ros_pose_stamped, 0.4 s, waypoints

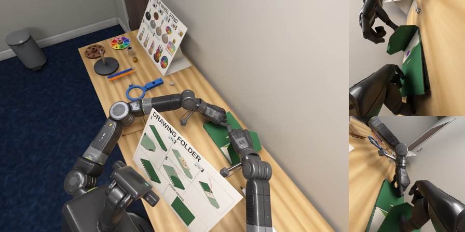R 734 -50 90, 41 29 -86, 30 85 43, 36, tips 14 10 114, 16 78 107, 6 44 74, -10 41 64, -22 40 58. L 803 73 6, 53 -9 -85, -17 96 -20, 30, tips 16 -15 107, 16 -78 107, 6 -44 75, -10 -40 66, -21 -39 60. Base. Camera 296 -208 885, 34 43 -84, 76 -64 -2
right_pose: {position: {x: 0.7339, y: -0.0500, z: 0.0904}, orientation: {x: 0.197, y: 0.945, z: 0.191, w: 0.180}}
right_gripper: {position: 0.0359}
right_thumb: {thumb_x: 0.0138, thumb_y: 0.0101, thumb_z: 0.1145}
right_index: {index_x: 0.0159, index_y: 0.0783, index_z: 0.1072}
right_middle: {middle_x: 0.0062, middle_y: 0.0437, middle_z: 0.0738}
right_ring: {ring_x: -0.0099, ring_y: 0.0410, ring_z: 0.0645}
right_little: {little_x: -0.0218, little_y: 0.0397, little_z: 0.0576}
left_pose: {position: {x: 0.8031, y: 0.0733, z: 0.0060}, orientation: {x: -0.110, y: 0.954, z: -0.076, w: 0.267}}
left_gripper: {position: 0.0304}
left_thumb: {thumb_x: 0.0160, thumb_y: -0.0154, thumb_z: 0.1071}
left_index: {index_x: 0.0159, index_y: -0.0780, index_z: 0.1075}
left_middle: {middle_x: 0.0060, middle_y: -0.0436, middle_z: 0.0746}
left_ring: {ring_x: -0.0097, ring_y: -0.0404, ring_z: 0.0664}
left_little: {little_x: -0.0207, little_y: -0.0387, little_z: 0.0596}
base: {forward: 0.0000, left: 0.0000, turn_left: 0.000}

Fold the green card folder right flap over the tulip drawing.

right_pose: {position: {x: 0.7451, y: -0.0586, z: 0.0585}, orientation: {x: 0.259, y: 0.928, z: 0.204, w: 0.171}}
right_gripper: {position: 0.0363}
right_thumb: {thumb_x: 0.0133, thumb_y: 0.0099, thumb_z: 0.1153}
right_index: {index_x: 0.0157, index_y: 0.0788, index_z: 0.1074}
right_middle: {middle_x: 0.0062, middle_y: 0.0437, middle_z: 0.0737}
right_ring: {ring_x: -0.0099, ring_y: 0.0399, ring_z: 0.0657}
right_little: {little_x: -0.0218, little_y: 0.0397, little_z: 0.0593}
left_pose: {position: {x: 0.8026, y: 0.0729, z: -0.0024}, orientation: {x: -0.105, y: 0.956, z: -0.068, w: 0.264}}
left_gripper: {position: 0.0286}
left_thumb: {thumb_x: 0.0155, thumb_y: -0.0159, thumb_z: 0.1063}
left_index: {index_x: 0.0169, index_y: -0.0760, index_z: 0.1085}
left_middle: {middle_x: 0.0060, middle_y: -0.0437, middle_z: 0.0749}
left_ring: {ring_x: -0.0098, ring_y: -0.0406, ring_z: 0.0663}
left_little: {little_x: -0.0204, little_y: -0.0387, little_z: 0.0597}
